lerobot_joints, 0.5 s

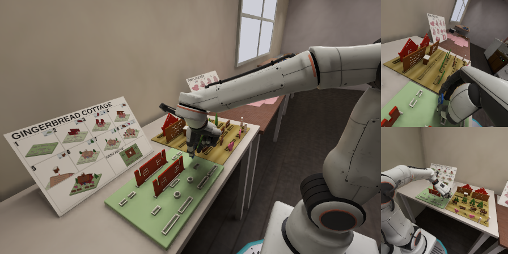R joints -15 -9 120 -64 84 99, 512 -24 68, 24 3 -97, 2 -100 -3, 23, tips 20 43 176, 34 90 178, 9 85 176, -14 57 86, -30 57 78. Torso joints 333. Base. Camera 177 470 482, 51 -73 -46, -83 -56 -5
{"j1.pos": -15.3, "j2.pos": -9.3, "j3.pos": 120.3, "j4.pos": -64.3, "j5.pos": 83.8, "j6.pos": 99.3, "grip.pos": 17, "thumb_x.pos": 20.4, "thumb_y.pos": 43.2, "thumb_z.pos": 175.7, "index_x.pos": 34.1, "index_y.pos": 90.0, "index_z.pos": 178.3, "middle_x.pos": 8.7, "middle_y.pos": 84.9, "middle_z.pos": 176.1, "ring_x.pos": -13.5, "ring_y.pos": 56.5, "ring_z.pos": 86.2, "little_x.pos": -29.8, "little_y.pos": 56.8, "little_z.pos": 77.7, "t1.pos": 333.1, "forward.pos": 0.0, "left.pos": 0.0, "turn_left.pos": 0.0}

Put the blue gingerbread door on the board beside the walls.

{"j1.pos": -25.2, "j2.pos": -6.1, "j3.pos": 106.6, "j4.pos": -70.8, "j5.pos": 107.3, "j6.pos": 95.0, "grip.pos": 6, "thumb_x.pos": 23.3, "thumb_y.pos": 51.1, "thumb_z.pos": 174.8, "index_x.pos": 32.8, "index_y.pos": 82.1, "index_z.pos": 176.3, "middle_x.pos": 8.8, "middle_y.pos": 85.3, "middle_z.pos": 176.1, "ring_x.pos": -14.6, "ring_y.pos": 58.9, "ring_z.pos": 80.9, "little_x.pos": -30.2, "little_y.pos": 58.7, "little_z.pos": 73.1, "t1.pos": 333.0, "forward.pos": 0.0, "left.pos": 0.0, "turn_left.pos": 0.0}
